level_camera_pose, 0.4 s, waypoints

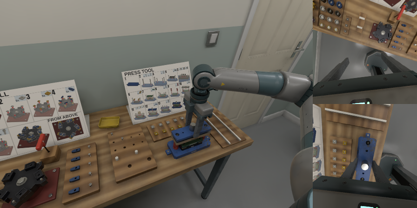R 160 482 444, 1 100 0, 37 0 -93, 56. L -502 295 64, 0 100 0, 68 0 74, 128. Base. Camera 1421, 0 61 79, 100 0 0
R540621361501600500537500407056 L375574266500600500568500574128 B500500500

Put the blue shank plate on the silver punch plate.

R540623361501600500537500407046
